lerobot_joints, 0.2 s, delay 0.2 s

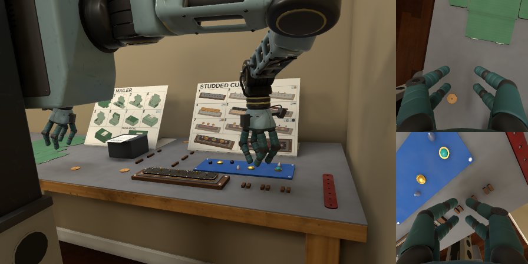R joints 96 102 -118 125 -104 72 -23, 312 -409 73, -1 1 -100, -66 -75 0, 13, tips 19 -15 131, 19 14 130, -19 14 130, -19 -14 130. L joints 83 71 -105 129 -114 93 68, 344 322 92, -4 34 -94, 99 12 0, 43, tips 19 30 131, 19 -30 131, -19 -30 131, -19 30 131. Torso joints 722. Base. Camera -368 -504 293, 91 35 -20, 35 -94 -6
{"right_j1.pos": 95.5, "right_j2.pos": 101.7, "right_j3.pos": -118.1, "right_j4.pos": 124.8, "right_j5.pos": -103.9, "right_j6.pos": 72.3, "right_j7.pos": -23.1, "right_grip.pos": 12, "right_thumb_x.pos": 18.6, "right_thumb_y.pos": -15.0, "right_thumb_z.pos": 130.8, "right_index_x.pos": 18.6, "right_index_y.pos": 14.0, "right_index_z.pos": 130.3, "right_middle_x.pos": -18.6, "right_middle_y.pos": 13.9, "right_middle_z.pos": 130.5, "right_ring_x.pos": -18.6, "right_ring_y.pos": -13.9, "right_ring_z.pos": 130.4, "left_j1.pos": 82.8, "left_j2.pos": 70.8, "left_j3.pos": -105.1, "left_j4.pos": 128.6, "left_j5.pos": -113.6, "left_j6.pos": 93.2, "left_j7.pos": 67.7, "left_grip.pos": 38, "left_thumb_x.pos": 18.6, "left_thumb_y.pos": 29.6, "left_thumb_z.pos": 130.8, "left_index_x.pos": 18.6, "left_index_y.pos": -29.6, "left_index_z.pos": 131.1, "left_middle_x.pos": -18.6, "left_middle_y.pos": -29.6, "left_middle_z.pos": 131.1, "left_ring_x.pos": -18.6, "left_ring_y.pos": 29.8, "left_ring_z.pos": 130.8, "t1.pos": 721.7, "forward.pos": 0.0, "left.pos": 0.0, "turn_left.pos": 0.0}

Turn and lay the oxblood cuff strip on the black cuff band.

{"right_j1.pos": 97.9, "right_j2.pos": 105.4, "right_j3.pos": -117.1, "right_j4.pos": 106.8, "right_j5.pos": -98.2, "right_j6.pos": 71.8, "right_j7.pos": -70.7, "right_grip.pos": 14, "right_thumb_x.pos": 18.6, "right_thumb_y.pos": -15.9, "right_thumb_z.pos": 130.4, "right_index_x.pos": 18.6, "right_index_y.pos": 16.4, "right_index_z.pos": 131.0, "right_middle_x.pos": -18.6, "right_middle_y.pos": 15.7, "right_middle_z.pos": 130.7, "right_ring_x.pos": -18.6, "right_ring_y.pos": -15.9, "right_ring_z.pos": 131.0, "left_j1.pos": 82.8, "left_j2.pos": 70.8, "left_j3.pos": -105.1, "left_j4.pos": 128.6, "left_j5.pos": -113.6, "left_j6.pos": 93.3, "left_j7.pos": 67.8, "left_grip.pos": 39, "left_thumb_x.pos": 18.6, "left_thumb_y.pos": 30.4, "left_thumb_z.pos": 130.8, "left_index_x.pos": 18.6, "left_index_y.pos": -30.0, "left_index_z.pos": 131.1, "left_middle_x.pos": -18.6, "left_middle_y.pos": -29.9, "left_middle_z.pos": 131.2, "left_ring_x.pos": -18.6, "left_ring_y.pos": 30.4, "left_ring_z.pos": 130.8, "t1.pos": 721.6, "forward.pos": 0.0, "left.pos": 0.0, "turn_left.pos": 0.0}
